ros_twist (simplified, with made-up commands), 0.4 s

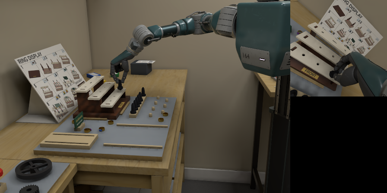R 404 -494 129, 2 -2 -100, 85 -52 3, 5, tips 15 36 124, 23 57 125, 6 55 125, -10 41 58, -21 40 53. Base. Camera 782 802 478, -34 -89 -30, -93 37 -4

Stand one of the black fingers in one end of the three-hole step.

twist: {linear: {x: 0.014, y: -0.003, z: -0.002}, angular: {x: 0.00, y: 0.00, z: 0.00}}
gripper: {position: 0.000}
thumb: {thumb_x: 0.000, thumb_y: 0.000, thumb_z: 0.000}
index: {index_x: 0.000, index_y: 0.000, index_z: 0.000}
middle: {middle_x: 0.000, middle_y: 0.000, middle_z: 0.000}
ring: {ring_x: 0.000, ring_y: 0.002, ring_z: -0.003}
little: {little_x: -0.001, little_y: 0.003, little_z: -0.004}
cmd_vel: {linear: {x: 0.000, y: 0.000}, angular: {z: 0.000}}
